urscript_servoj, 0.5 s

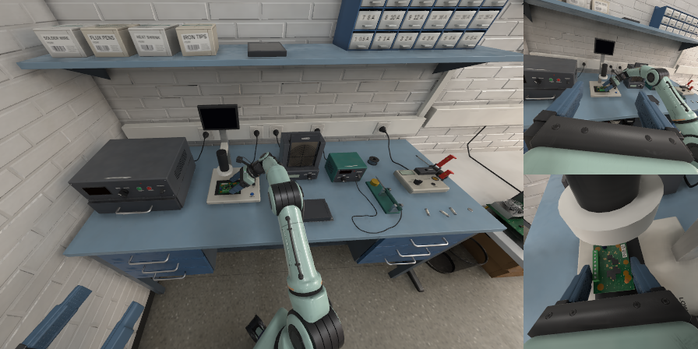R joints 20 37 -24 62 59 72 71, 502 -397 53, 53 56 -64, 73 -69 0, 69. L joints -43 -39 -21 133 55 32 88, 235 68 354, 49 -87 -7, -87 -49 -1, 94. Torso joints 278. Camera 10 -61 703, 47 -53 -70, -75 -66 0
servoj([0.3566, 0.6508, -0.4262, 1.0804, 1.0270, 1.2552, 1.2376]) # right
rq_move(69) # right
servoj([-0.7556, -0.6731, -0.3609, 2.3262, 0.9545, 0.5507, 1.5345]) # left
rq_move(0) # left
set_torso([0.278])

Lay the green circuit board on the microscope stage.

servoj([0.3786, 0.7110, -0.4186, 0.9989, 1.0458, 1.2490, 1.2621]) # right
rq_move(99) # right
servoj([-0.7567, -0.6719, -0.3619, 2.3256, 0.9551, 0.5506, 1.5335]) # left
